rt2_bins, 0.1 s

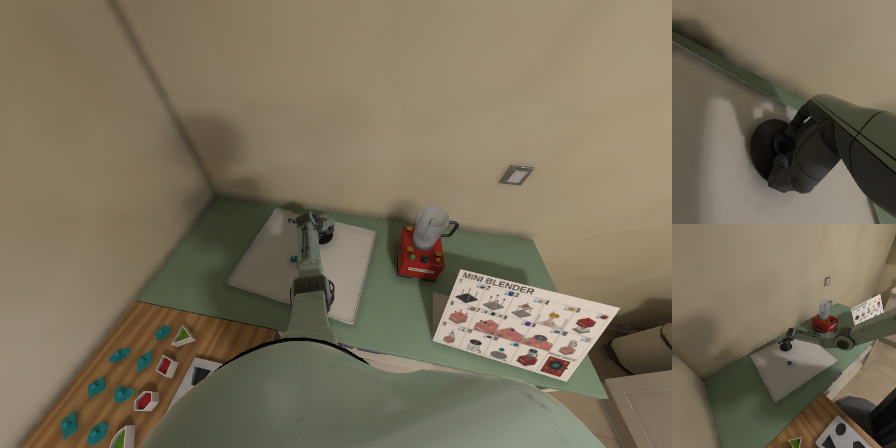R 729 -305 14, 0 0 -100, 52 -85 0, 21, tips 22 28 129, 23 83 130, 8 53 84, -13 48 74. Base. Head -29 49. Camera 98 -37 893, 57 -31 -76, -48 -88 0

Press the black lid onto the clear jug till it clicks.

0 128 128 131 128 128 128 241 128 128 128 128 128 128 128 128 126 128 129 127 128 128 128 128 128
